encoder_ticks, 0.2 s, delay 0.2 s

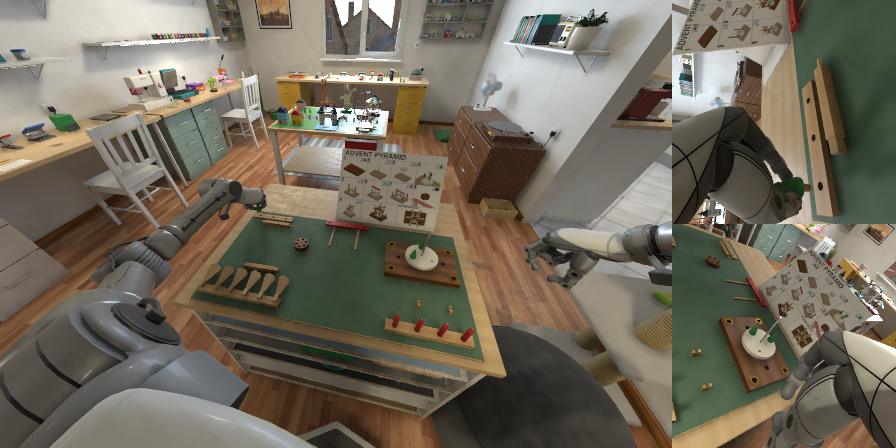R joints 78 79 -79 123 87 -41 11, 602 -222 242, 0 0 -100, 60 80 0, 6, tips 17 35 123, 18 67 124, 7 47 80, -11 44 71. L joints 16 59 -3 73 75 -45 -70, 657 696 64, 41 40 -82, -73 69 -3, 5, tips 16 -34 134, 17 -63 136, 7 -48 72, -11 -44 63. Torso joints 721. Base. Camera 130 41 648, 66 35 -66, 47 -88 0
2937,2942,1145,3444,3037,1576,2170,6,17,35,123,18,67,124,7,47,80,-11,44,71,2229,2724,2011,2881,2897,1532,1257,5,16,-34,134,17,-63,136,7,-48,72,-11,-44,63,721,0,0,2048

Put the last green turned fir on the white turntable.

2937,2943,1145,3445,3036,1577,2171,6,17,35,123,18,66,124,7,47,80,-11,44,71,2208,2738,2020,2930,2886,1524,1293,0,16,-41,132,18,-57,134,7,-48,72,-11,-44,64,721,0,0,2048
